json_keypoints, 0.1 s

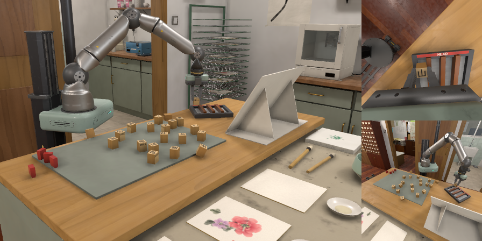R 563 261 74, 0 1 -100, 94 35 0, 27. Base. Camera 835 -1341 468, -21 93 -30, 98 22 1
{"arm": {"points": [563.3, 260.2, 193.7, 541.3, 252.7, 73.7, 585.2, 269.2, 73.7]}, "base": [0.0, 0.0, 0.000]}

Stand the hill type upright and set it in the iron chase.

{"arm": {"points": [563.4, 260.2, 192.6, 553.8, 257.4, 72.6, 572.6, 264.4, 72.6]}, "base": [0.1, 0.0, 0.000]}
